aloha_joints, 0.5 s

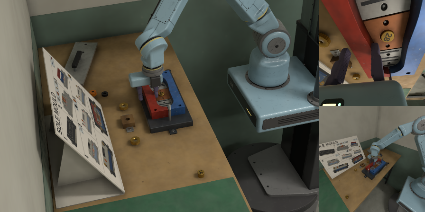R joints 6 32 30 106 -36 55 -69, 529 131 51, 1 0 -100, -100 1 -1, 40. Torso joints 455. Base. Camera 808 1521 1106, -16 -77 -62, -97 24 -4
[0.102, 0.552, 0.519, 1.849, -0.624, 0.967, -1.211, 0.56, 0.455, 0.000, 0.000, 0.000]

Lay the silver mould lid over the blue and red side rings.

[0.108, 0.534, 0.525, 1.856, -0.618, 0.977, -1.219, 0.56, 0.455, 0.000, 0.000, 0.000]
